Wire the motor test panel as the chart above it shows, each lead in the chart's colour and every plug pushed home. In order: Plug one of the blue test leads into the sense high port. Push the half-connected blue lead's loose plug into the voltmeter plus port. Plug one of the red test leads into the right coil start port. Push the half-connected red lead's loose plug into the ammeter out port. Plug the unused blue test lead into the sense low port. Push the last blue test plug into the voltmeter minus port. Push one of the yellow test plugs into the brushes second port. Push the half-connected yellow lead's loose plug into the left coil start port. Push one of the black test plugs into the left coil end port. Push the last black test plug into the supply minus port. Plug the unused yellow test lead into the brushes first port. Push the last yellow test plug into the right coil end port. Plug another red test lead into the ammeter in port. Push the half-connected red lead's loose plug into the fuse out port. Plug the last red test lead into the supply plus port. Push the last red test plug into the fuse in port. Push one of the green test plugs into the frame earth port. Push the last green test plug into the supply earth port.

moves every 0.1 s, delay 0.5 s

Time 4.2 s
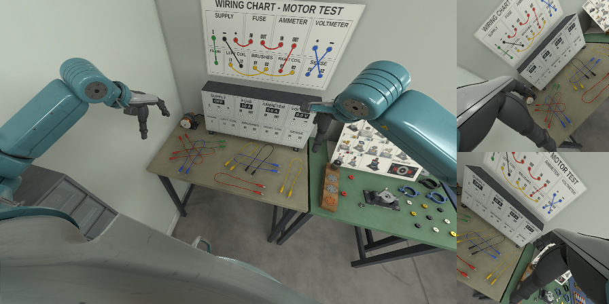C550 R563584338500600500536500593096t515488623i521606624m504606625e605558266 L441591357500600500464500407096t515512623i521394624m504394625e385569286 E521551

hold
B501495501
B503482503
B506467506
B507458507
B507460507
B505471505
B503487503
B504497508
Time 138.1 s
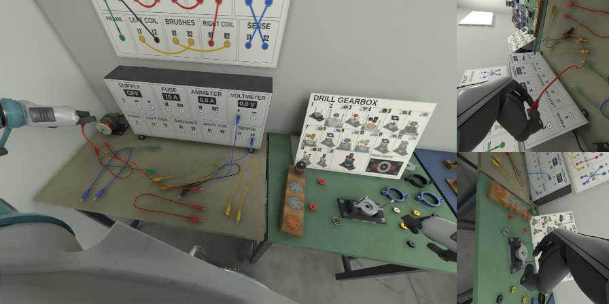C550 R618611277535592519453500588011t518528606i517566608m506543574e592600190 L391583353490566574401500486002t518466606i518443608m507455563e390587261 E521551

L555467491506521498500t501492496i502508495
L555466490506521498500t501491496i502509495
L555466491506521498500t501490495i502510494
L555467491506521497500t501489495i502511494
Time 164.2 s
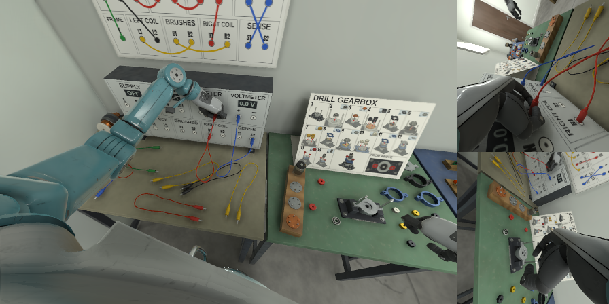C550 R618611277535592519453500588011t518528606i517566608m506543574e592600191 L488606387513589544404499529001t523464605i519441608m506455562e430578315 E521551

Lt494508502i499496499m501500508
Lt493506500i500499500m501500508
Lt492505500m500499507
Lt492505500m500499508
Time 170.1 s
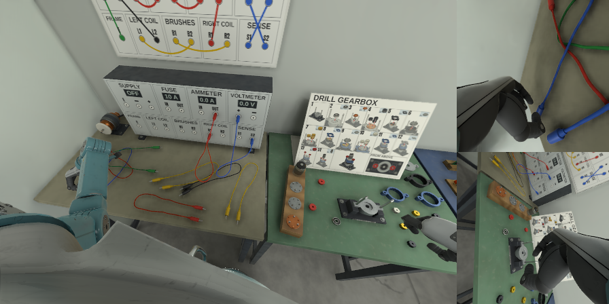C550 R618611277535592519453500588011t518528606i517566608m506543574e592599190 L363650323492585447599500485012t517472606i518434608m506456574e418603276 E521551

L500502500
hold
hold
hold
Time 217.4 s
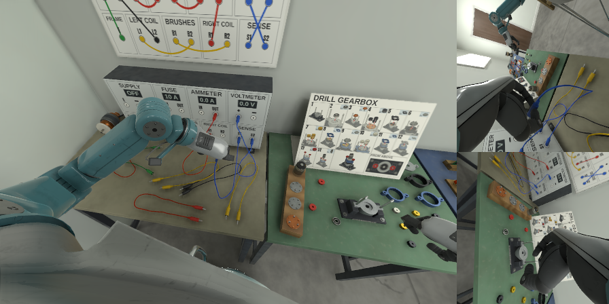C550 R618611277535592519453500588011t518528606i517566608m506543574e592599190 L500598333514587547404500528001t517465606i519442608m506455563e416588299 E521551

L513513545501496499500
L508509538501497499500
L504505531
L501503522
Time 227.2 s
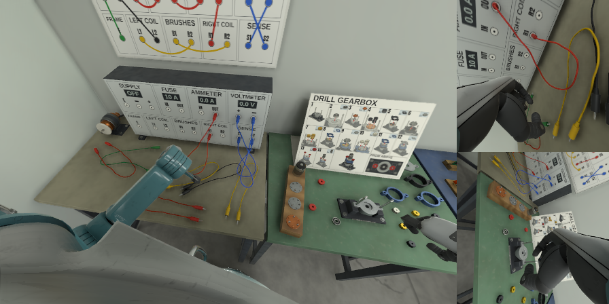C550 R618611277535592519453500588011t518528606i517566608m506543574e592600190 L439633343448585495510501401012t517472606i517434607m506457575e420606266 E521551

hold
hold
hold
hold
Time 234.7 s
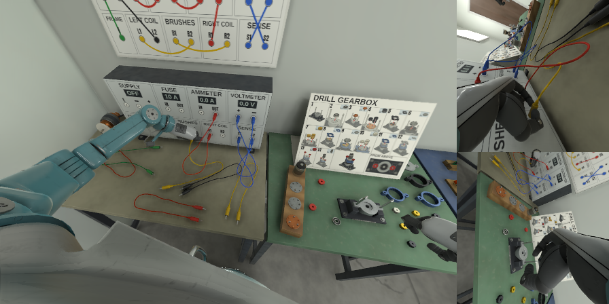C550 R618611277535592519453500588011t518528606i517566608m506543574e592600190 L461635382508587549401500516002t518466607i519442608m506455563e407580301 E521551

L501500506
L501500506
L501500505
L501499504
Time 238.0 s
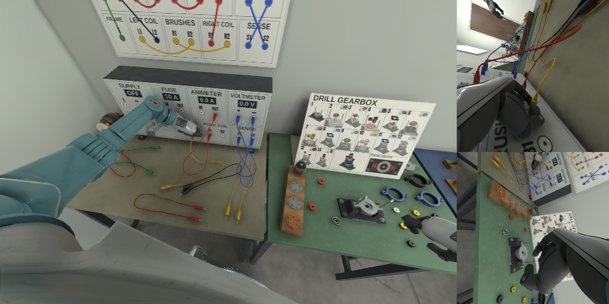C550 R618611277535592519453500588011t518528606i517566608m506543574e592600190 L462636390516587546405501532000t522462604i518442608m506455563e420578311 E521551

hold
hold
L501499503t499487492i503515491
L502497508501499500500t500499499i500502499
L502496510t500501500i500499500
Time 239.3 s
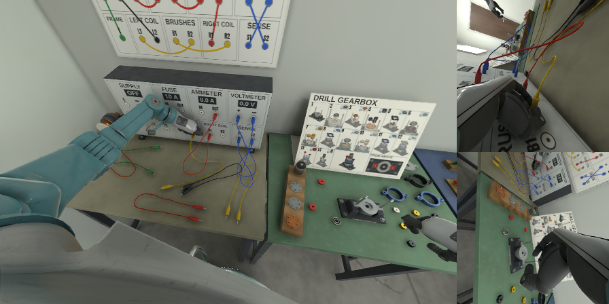C550 R618611277535592519453500588011t518528606i517566608m506543574e592600190 L462635391516587547405500532003t523465604i518439608m506455562e421577312 E521551

Lt489507501m500499508
L499499507t489506500m500499508
L499498508t489506501m499498507
L499496507t489505501
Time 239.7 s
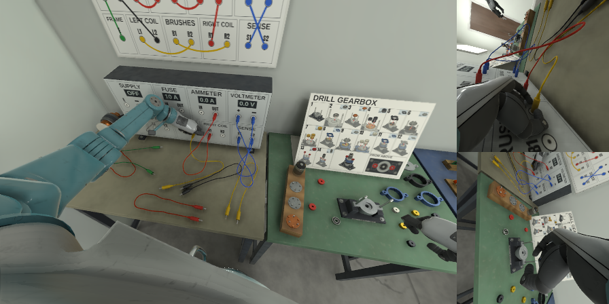C550 R618611277535592519453500588011t518528606i517566608m506543574e592600191 L462635391515587547405500531011t523471606i518434608m507457571e420577312 E521551

L498494504t488505501m499499504
L497491496501501500500
L495486482t488504500m500499503
L493482466502501500500m500500499
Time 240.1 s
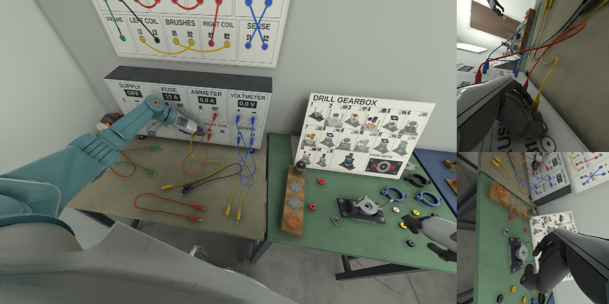C550 R618611277535592519453500588011t518528606i517566608m506543574e592600191 L462635391515587547405500530012t520473606i517435608m507457577e420578312 E521551

L491481451502499499500t501498500m500501497
L489480444502494499500t508495500m500501497
L486482442501487500500t509495500m500501498
L485486445501482500500m500501498e447453463
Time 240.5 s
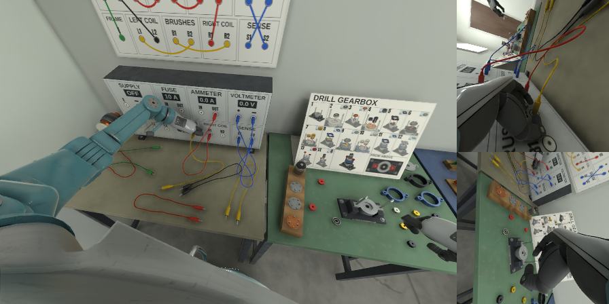C550 R618611277535592519453500588011t518528606i517566608m506543574e592600190 L461632387515586549404500529016t511477607i518434608m506456581e413579307 E521551

L487492454500480499500m500501498e461452473
L490497462499481498500m500500498e476465479
L493500466499482498500e485488474
L493503468499477499500m500499499e496526457
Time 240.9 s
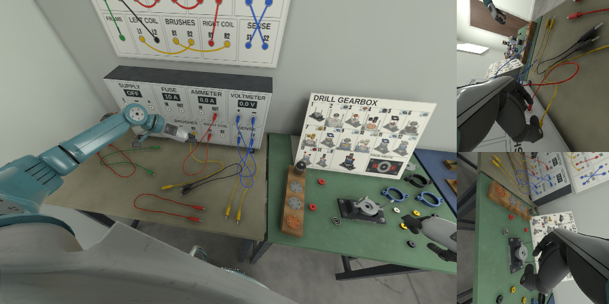C550 R618611277535592519453500588011t518528606i517566608m506543574e592600190 L456624365509584553402499519012t515473607i518435608m506457578e389572289 E521551

L490506473500470500500m500499499
L489508483500465500500
L494510492500464500500
L498511496500465500500
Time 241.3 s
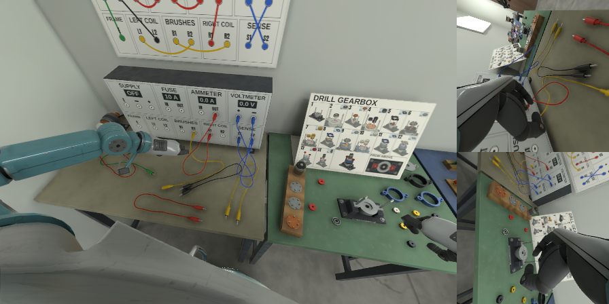C550 R618611277535592519453500588011t518528606i517566608m506543574e592600190 L451622348496584554400500491011t518471606i518435608m506457575e377558278 E521551

L500511497500466500500
L500511496500466500500
L499511496500466500500
L499511497500466501500
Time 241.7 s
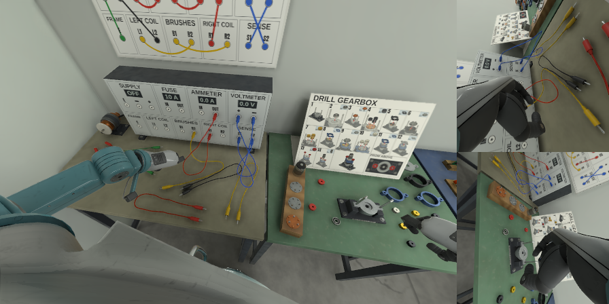C550 R618611277535592519453500588011t518528606i517566608m506543574e592600190 L447625340472585546415501447011t518471606i518435608m506456574e387584257 E521551

L499511497500466501500
L500512497500467500500e545516508
L499513497500468500500e531510516
L496516497500473501500e517505516
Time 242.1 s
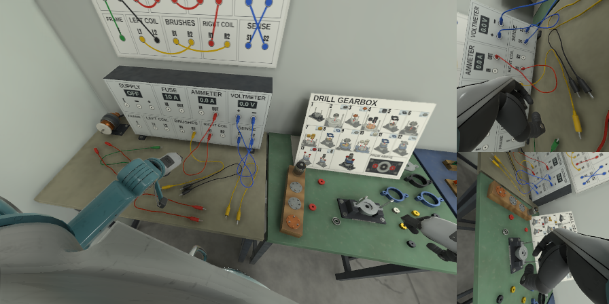C550 R618611277535592519453500588011t518528606i517566608m506543574e592600190 L445629337455585527452502412011t518471606i518435608m506456574e409602250 E521551

L494521497500481500500e507501511
L494521498500489500500e500500504
L494517499e498499500
L497511500500499500500e498499499
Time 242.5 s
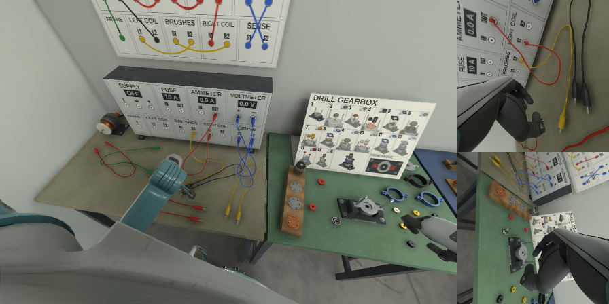C550 R618611277535592519453500588011t518528606i517566608m506543574e592600190 L444634335448585502499501400011t518471606i518435608m506456574e428609252 E521551

hold
hold
hold
hold
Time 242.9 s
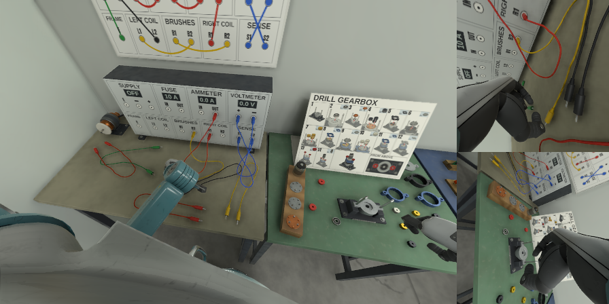C550 R618611277535592519453500588011t518528606i517566608m506543574e592599190 L442642333448585491518501402011t518471606i518435608m506456574e429610255 E521551

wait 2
L495508497499497500500
L491516495498494500500
L492517495499495500500
L495515498
L497511499
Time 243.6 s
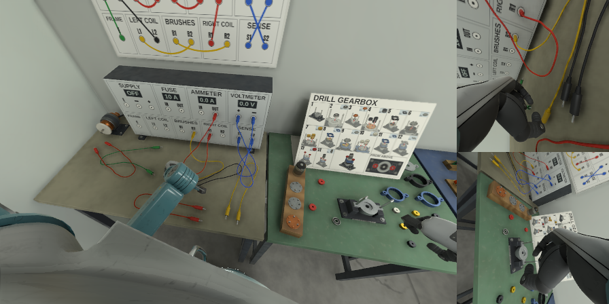C550 R618611277535592519453500588011t518528606i517566608m506543574e592600190 L442644333448585491519501402011t518471606i518435608m506456574e429610254 E521551

L498508499
L498506500
L499504500
hold
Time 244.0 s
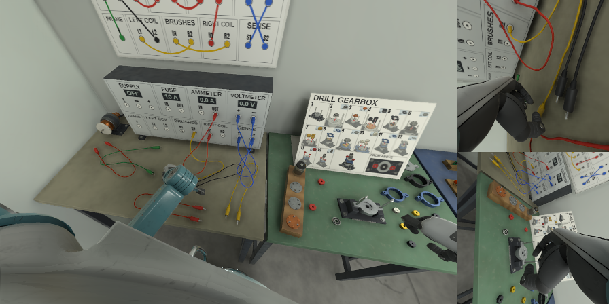C550 R618611277535592519453500588011t518528606i517566608m506543574e592600190 L439649332449585487524500403011t518471606i518435608m506456574e430610253 E521551

Li500499501
hold
hold
L500503500t500495501i500504501
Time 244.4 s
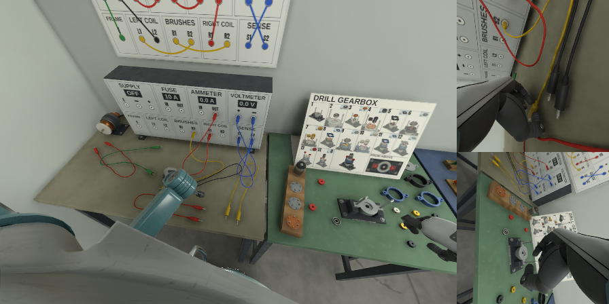C550 R618611277535592519453500588011t518528606i517566608m506543574e592600190 L438652332449585487524500403011t517471606i518435607m506456574e429610253 E521551

hold
Lt501496500i501504500
Lt501498500i501505500
hold
Lt500499500i500504501
Lt501501499i500501500
Lt501497498i500504498m500500498
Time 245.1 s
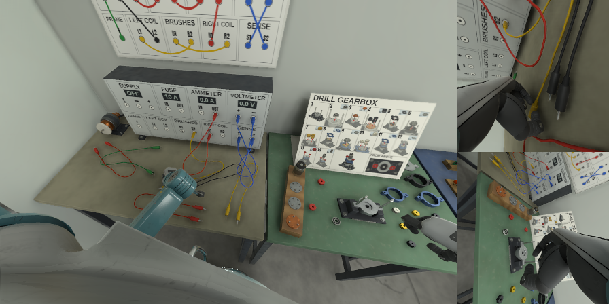C550 R618611277535592519453500588011t518528606i517566608m506543574e592600190 L438652332449585487525501403006t517467607i518437608m506456574e429610253 E521551

Lt501492496i501507496m500500497
Lt501491496i501508496m500500497
L500500499t502491496i502509497m500500497
L500497499m500500497
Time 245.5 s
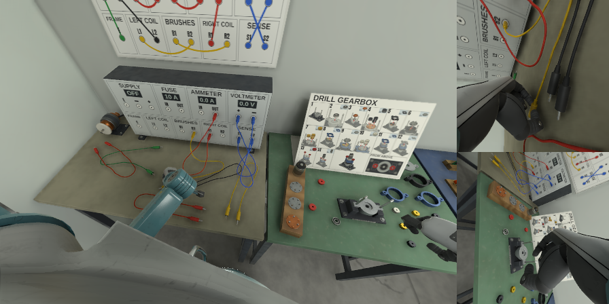C550 R618611277535592519453500588011t518528606i517566608m506543574e592600190 L438652332449585488525501403003t517466606i518441607m506456574e429610253 E521551

L501489500t501491496m500500497
L502478501m500500497
L504466503500502500500t501495498i500505498m500500497
L505456505500504500500t501496498i500504498m500500497
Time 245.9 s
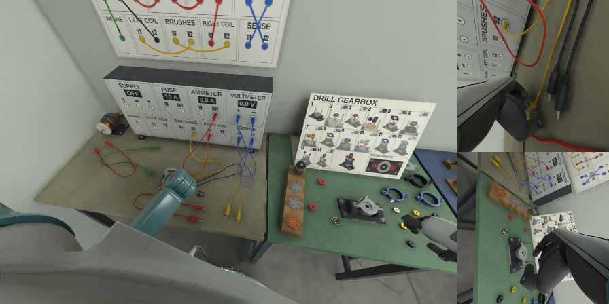C550 R618611277535592519453500588011t518528606i517566608m506543574e592600190 L438653332449585487525500403001t517465605i519442606m506456571e429610252 E521551

L504451509500509500500m500500497e492498517
L502453512500516500500t500495498i500505498m500500497
L499463516499522500500t500493497i500506497m500499498
L498477519500526500500t501492496i501507496
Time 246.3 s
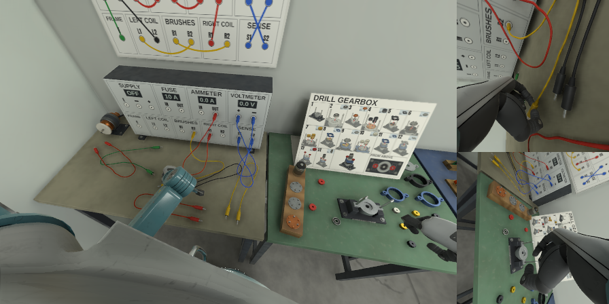C550 R618611277535592519453500588011t518528606i517566608m506543574e592600190 L439646332449585487524500403001t517465606i520443607m506456567e429610253 E521551

L498489521500529499500t501491496
L497496522500531499500t502490495i502509495
L497500523500532499500
L497503522500532499500t502489495i502510495
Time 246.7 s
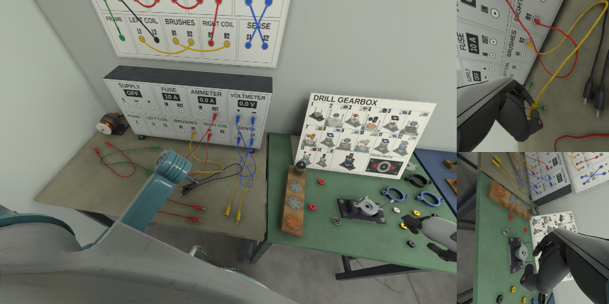C550 R618611277535592519453500588011t518528606i517566608m506543574e592600190 L440626336448585497506500400002t517466606i519442607m506456563e423608260 E521551

L497508521499531499500t501489495
L497517521499529499500
L497523518500524499500
L498523512500517499500
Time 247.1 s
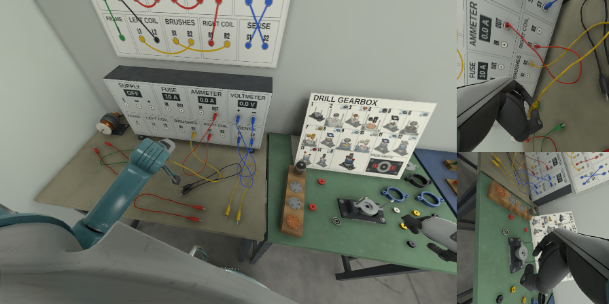C550 R618611277535592519453500588011t518528606i517566608m506543574e592600190 L439622346451585519464500407002t518465606i519442607m506455563e408601262 E521551

L499517506500510499500
Lt502491496i500509495
Lt501495498i499506497
Lt501496498i499505497
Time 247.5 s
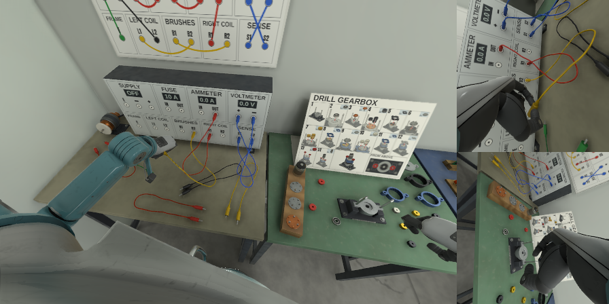C550 R618611277535592519453500588011t518528606i517566608m506543574e592600190 L439626356464586537427499431001t517465606i520443608m506455563e394590266 E521551

hold
B500502500
B498511500
L499501501 B494525499
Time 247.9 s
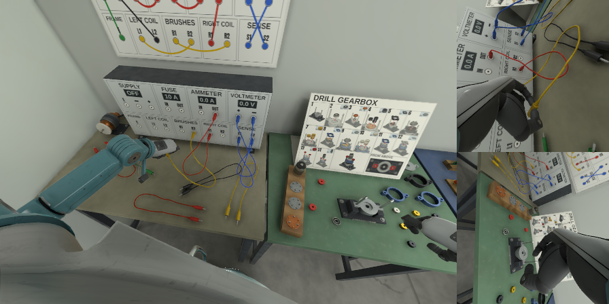C550 R618611277535592519453500588011t518528606i517566608m506543574e592600190 L438632358470586541419500441001t518465606i520443608m506455563e392588267 E521551

B491539499
B490546499
B490545499
B493535499
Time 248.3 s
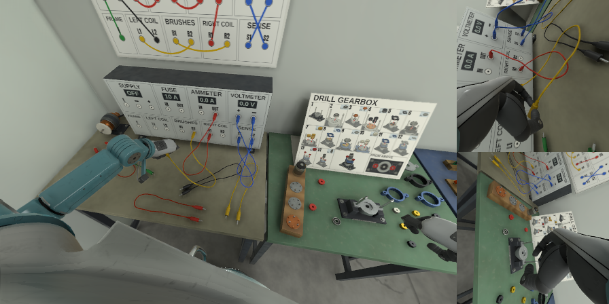C550 R618611277535592519453500588011t518528606i517566608m506543574e591600190 L438632358470586541419500441002t518466607i518443608m506455563e391588267 E521551

L502499499 B496518499
hold
hold
hold
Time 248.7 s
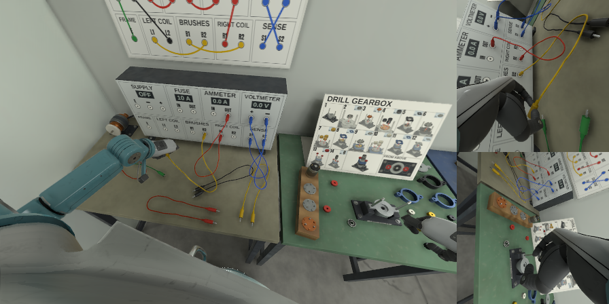C550 R618611277535592519453500588011t518528606i517566608m506543574e591600190 L439632359470586541420500441002t518466607i518443608m506455563e391588267 E521551

hold
hold
hold
L501500500500501500500
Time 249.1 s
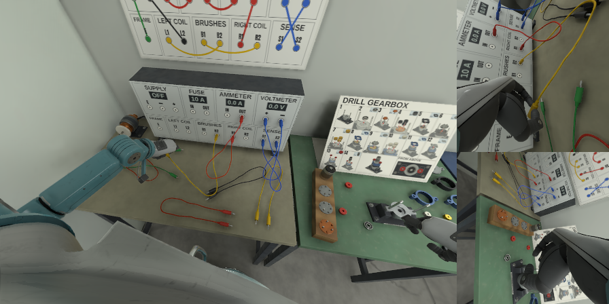C550 R618611277535592519453500588011t518528606i517566608m506543574e592600190 L438632359470586541419500441002t518466607i518443608m506455563e392588267 E521551

L500501503500505500500
L498502508500511500500
L499502514499520500500
L498503518499527500500t500494497
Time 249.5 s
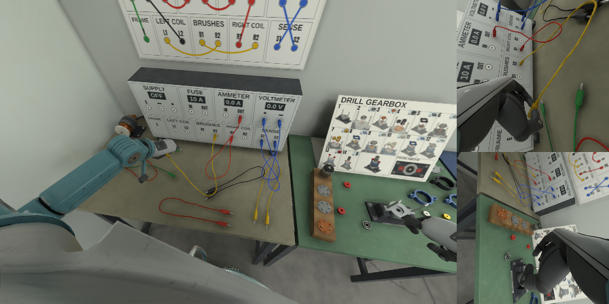C550 R618611277535592519453500588011t518528606i517566608m506543574e592600190 L438632358470586541420500441002t518466607i518443608m506455563e392588267 E521551

L496503521499528500500e489464535
L493502521499527500500t500493497i501506497e502484528
L495502522500527499500t501492496i502507496e515504524
L498502525500526499500t501491496i502508496e525514527
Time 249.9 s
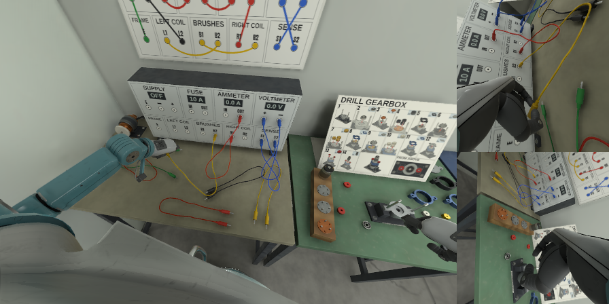C550 R618611277535592519453500588011t518528606i517566608m506543574e592600190 L439633361475586544413500451002t518466607i518443608m506455563e388581273 E521551

L503502527500521499500t501490495i502509495e531514531
L505502528500514499500t501489494i501510494
L504502525500507500500
L502501519t501490495i501509495
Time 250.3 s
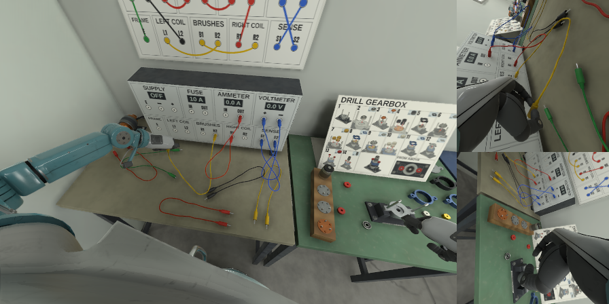C550 R618611277535592519453500588011t518528606i517566608m506543574e592599190 L437634370493587549401498488002t517466606i518443608m506455563e387573285 E521551

L501501511t500494497i501506497
Lt501495498i501505498
L500500501
Li501505497
